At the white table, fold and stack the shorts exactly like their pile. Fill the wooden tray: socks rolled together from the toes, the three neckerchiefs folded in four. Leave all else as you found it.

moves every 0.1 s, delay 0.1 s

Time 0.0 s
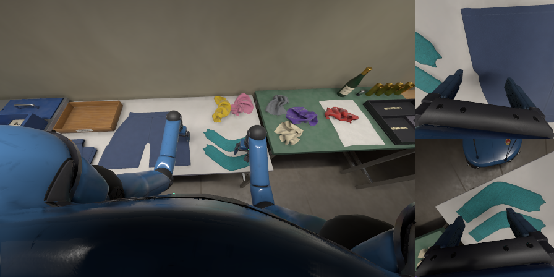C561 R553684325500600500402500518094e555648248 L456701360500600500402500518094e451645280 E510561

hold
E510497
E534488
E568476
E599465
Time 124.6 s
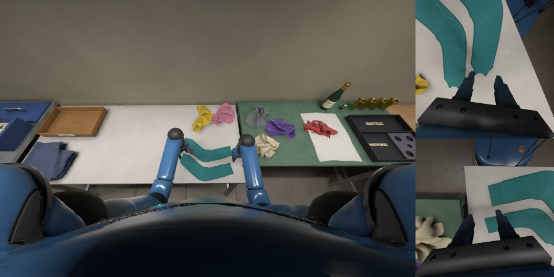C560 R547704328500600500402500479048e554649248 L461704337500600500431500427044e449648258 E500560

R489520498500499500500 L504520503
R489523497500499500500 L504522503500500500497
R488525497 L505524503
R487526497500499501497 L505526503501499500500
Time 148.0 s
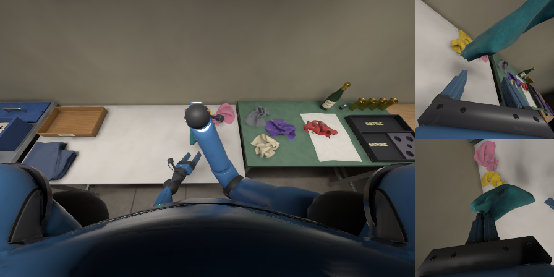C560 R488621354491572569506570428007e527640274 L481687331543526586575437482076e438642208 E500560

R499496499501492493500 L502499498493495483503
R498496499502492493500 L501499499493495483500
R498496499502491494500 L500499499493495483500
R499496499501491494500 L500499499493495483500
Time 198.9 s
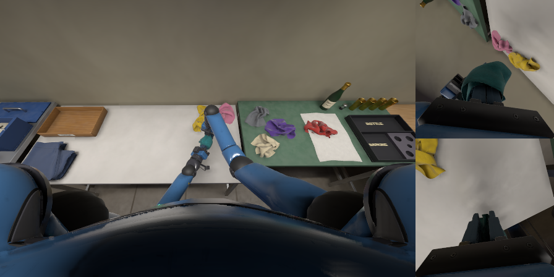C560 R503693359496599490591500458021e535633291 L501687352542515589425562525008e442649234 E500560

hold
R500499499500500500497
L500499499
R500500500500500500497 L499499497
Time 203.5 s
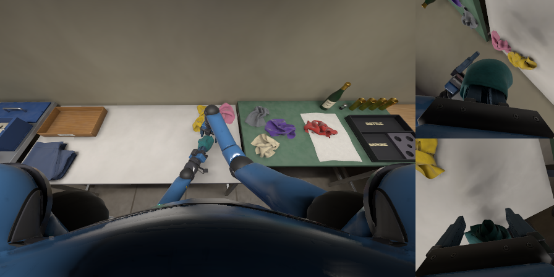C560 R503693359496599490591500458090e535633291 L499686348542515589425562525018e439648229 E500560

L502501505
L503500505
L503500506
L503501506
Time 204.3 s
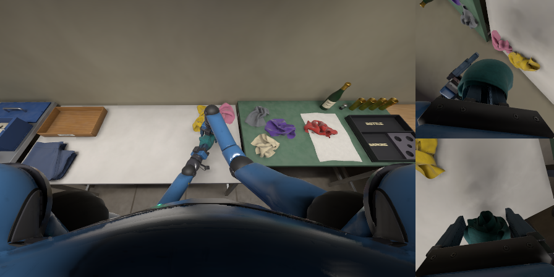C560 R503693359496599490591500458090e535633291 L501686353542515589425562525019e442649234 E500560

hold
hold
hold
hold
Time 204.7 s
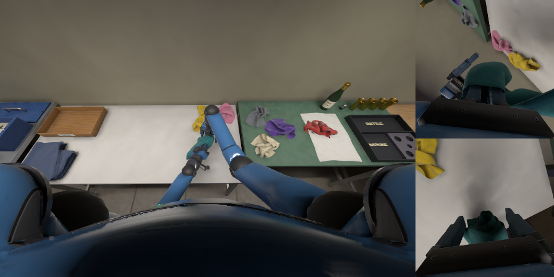C560 R503693359496599490591500458090e535633291 L501686353542515589425562525019e442649234 E500560

hold
hold
hold
hold
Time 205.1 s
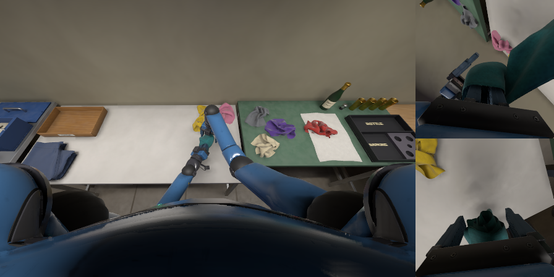C560 R503693359496599490591500458090e535633291 L501686353542515589425562525019e442649234 E500560

hold
hold
hold
hold
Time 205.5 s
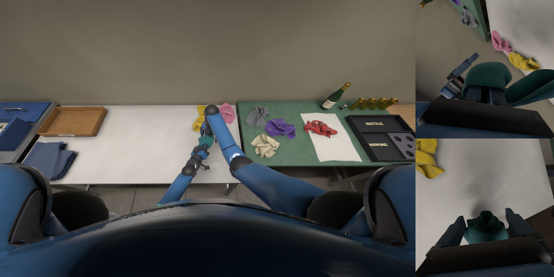C560 R503693359496599490591500458090e535633291 L501687353542515589425562525019e442649234 E500560

hold
hold
hold
hold
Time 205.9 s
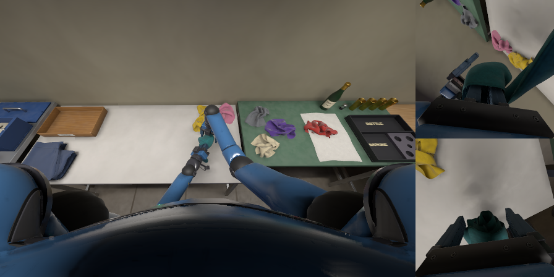C560 R503693359496599490591500458090e535633291 L501687353542515589425562525019e442649234 E500560

hold
hold
hold
hold
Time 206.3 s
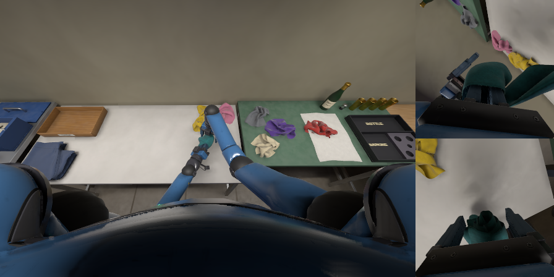C560 R503693359496599490591500458090e535633291 L501686353542515589425562525019e442649234 E500560

hold
hold
hold
hold
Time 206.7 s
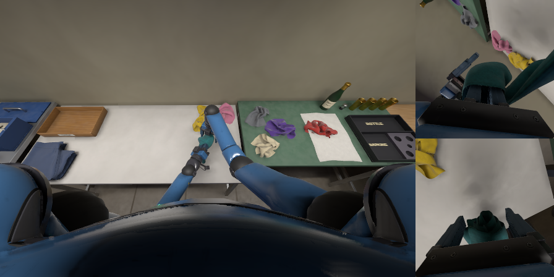C560 R503693359496599490591500458090e535633291 L501686353542515589425562525019e442649234 E500560

hold
hold
hold
hold
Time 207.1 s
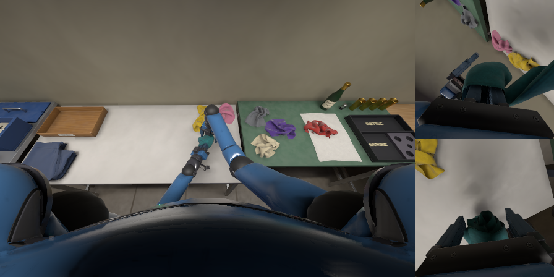C560 R503693359496599490591500458090e535633291 L501686353542515589425562525019e442649234 E500560

hold
hold
hold
hold
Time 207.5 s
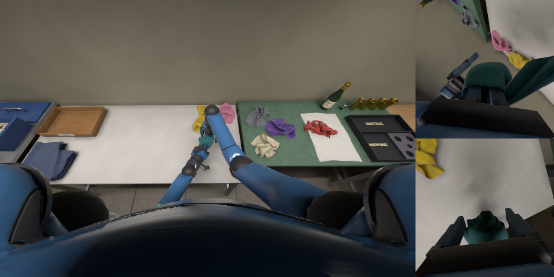C560 R503693359496599490591500458090e535633291 L501686353542515589425562525019e442649234 E500560

hold
hold
hold
hold
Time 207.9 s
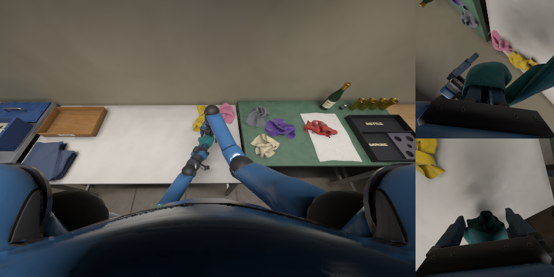C560 R503693359496599490591500458090e535633291 L501686353542515589425562525019e442649234 E500560

hold
hold
hold
hold
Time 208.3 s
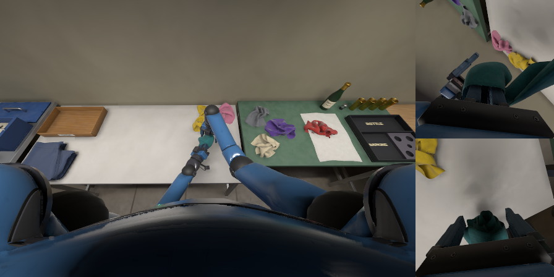C560 R503693359496599490591500458090e535633291 L501686353542515589425562525019e442649234 E500560

hold
R500500500501500500493 L500500500500500500497
hold
R500500499500500500500
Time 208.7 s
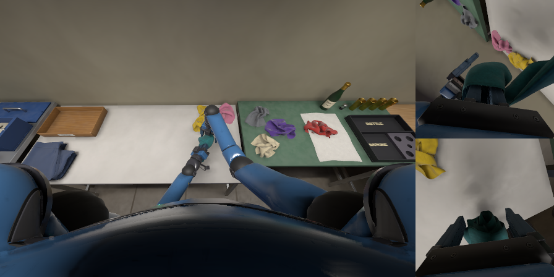C560 R503693359496599491591500458090e535634291 L501687353542515589425562525019e442649234 E500560

hold
R500500500500500500493
hold
hold
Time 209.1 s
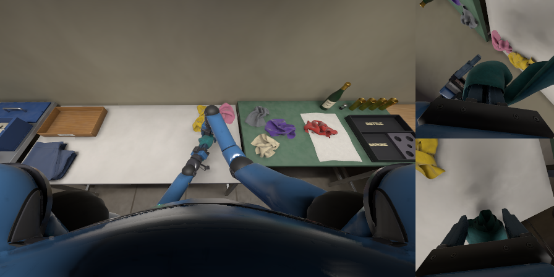C560 R503693359496599491591500458075e535634291 L501687353542515589425562525015e442649234 E500560

R500499500500500500493 L500499499500500500497
hold
R500500499500500500493
R500500499
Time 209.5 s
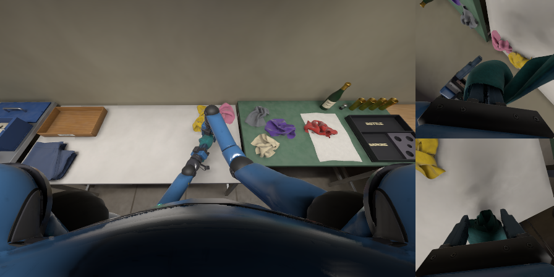C560 R503693359496599491591500458061e535634291 L501686352542515589425562525012e442649234 E500560

R500500500500500500497
hold
hold
R500500500500500500493
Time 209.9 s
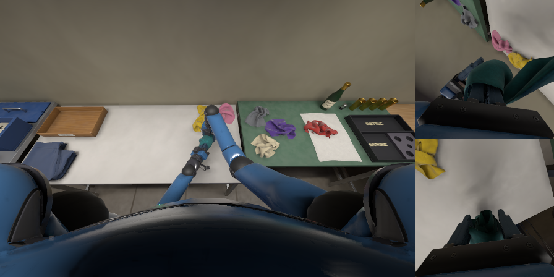C560 R503693359496599491591500458058e535634291 L501686352542515589425562525012e442649233 E500560

hold
R500499499500500500493
hold
hold
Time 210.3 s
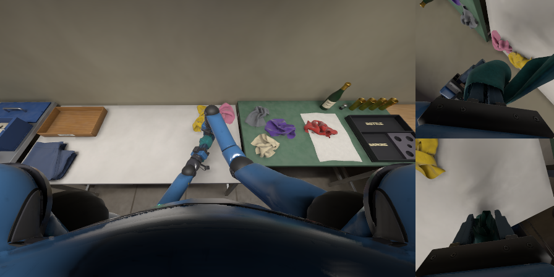C560 R503693359496599491591500458044e535634291 L501686352542515589425562525012e442649234 E500560

R500500500 L500500500
R500500500500500500493
hold
R500500500500500500493
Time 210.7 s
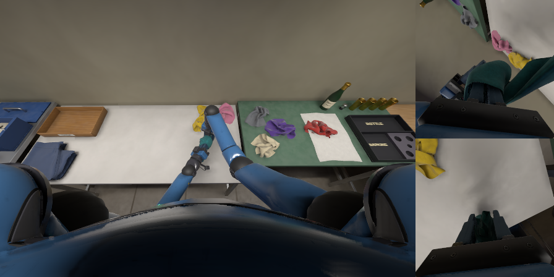C560 R503693359496599491591500458038e535634291 L501687353542515589425562525012e442649234 E500560

hold
R500499500500500500497
hold
hold
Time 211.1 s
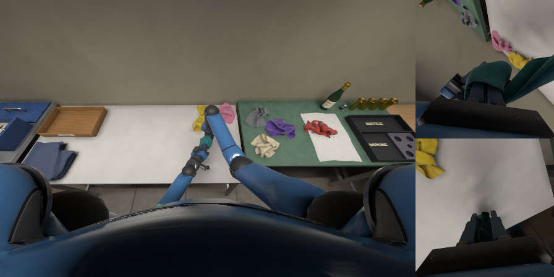C560 R503693359496599490591500458028e535634291 L501687353542515589425562525012e442649234 E500560

R500500500500500500493
hold
R500500500500500500493
hold
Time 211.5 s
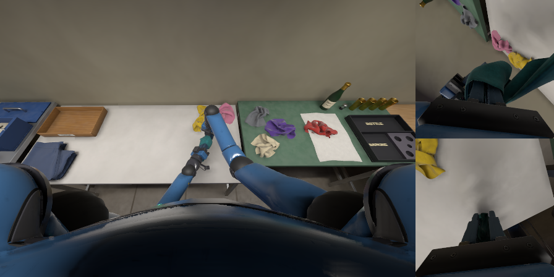C560 R503693359496599490591500458018e535634291 L501687353542515589425562525012e442649234 E500560

R500500500500500500493
hold
hold
hold
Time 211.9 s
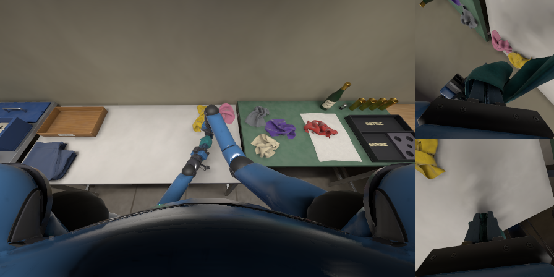C560 R503693359496599490591500458015e535634291 L501687353542516589425562525012e442649234 E500560

R500499499500500500494
hold
hold
R500500500
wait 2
